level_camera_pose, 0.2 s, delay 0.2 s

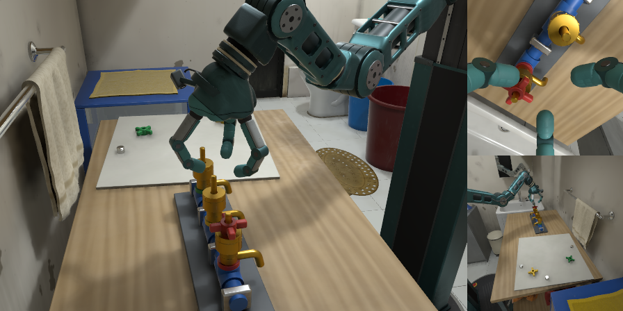R -17 315 568, -3 100 0, 94 3 35, 52, tips 0 -35 139, 30 17 139, -30 17 139. Base. Camera 504, 0 46 89, 100 0 0
R496579392497600500594503535052t500500500i500500500m500500500 B500500500

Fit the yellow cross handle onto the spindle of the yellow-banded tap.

R495582419498600501599502512053
